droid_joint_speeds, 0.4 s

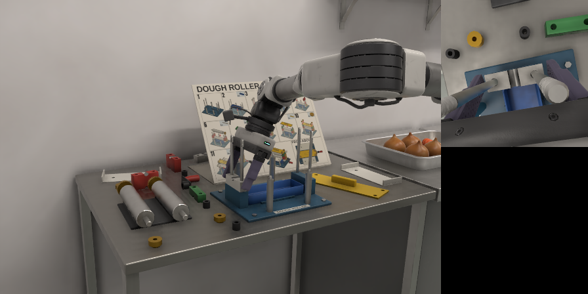R joints -54 99 100 116 -69 -85 71, 752 46 69, 32 31 -90, 69 -72 0, 85. Torso joints 687. Base. Camera 509 984 400, 28 -93 -25, -96 -29 0

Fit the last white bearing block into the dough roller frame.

[-0.02, 0.05, -0.08, 0.01, -0.07, -0.04, 0.03, 0.23, 0.000, 0.000, 0.000, 0.000]
